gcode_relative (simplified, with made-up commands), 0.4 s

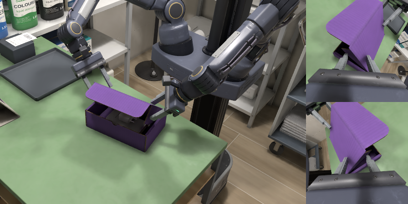R 579 -110 136, -2 65 -76, 93 -27 -26, 56. L 537 100 136, 22 -62 -76, -76 -59 26, 56. Base. Camera 1268 599 881, -64 -44 -63, -62 78 8

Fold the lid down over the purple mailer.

T1 G91 G1 X3.5 Y0.6 Z-0.4 A0.0 B0.0 C0.0 S55.1
T2 G91 G1 X-4.6 Y13.4 Z16.0 A2.7 B-0.2 C-2.1 S85.8
